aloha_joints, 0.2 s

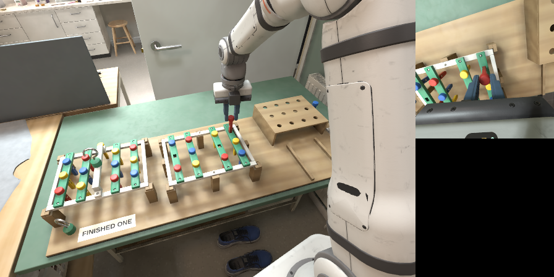R joints 12 27 103 0 50 12, 569 -112 170, -1 0 -100, -41 -91 1, 21. Torso joints 543. Base. Camera 104 221 632, 63 -33 -70, -49 -87 -3
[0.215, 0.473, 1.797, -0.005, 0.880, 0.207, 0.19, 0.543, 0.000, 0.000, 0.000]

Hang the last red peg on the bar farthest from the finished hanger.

[0.214, 0.478, 1.800, -0.007, 0.873, 0.209, 0.15, 0.543, 0.000, 0.000, 0.000]
